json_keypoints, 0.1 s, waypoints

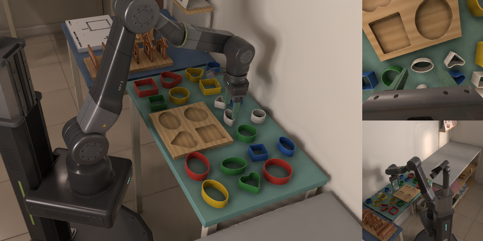R 492 271 59, 0 0 -100, -37 93 0, 73. Base. Camera 480 -819 877, -11 76 -64, 98 18 4
{"arm": {"points": [492.4, 271.3, 179.4, 509.7, 228.3, 59.4, 475.1, 314.6, 59.5]}, "base": [0.0, 0.0, 0.000]}

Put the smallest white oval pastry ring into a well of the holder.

{"arm": {"points": [491.4, 271.4, 147.9, 508.6, 228.2, 27.9, 473.7, 314.5, 27.9]}, "base": [0.3, 0.7, 0.000]}
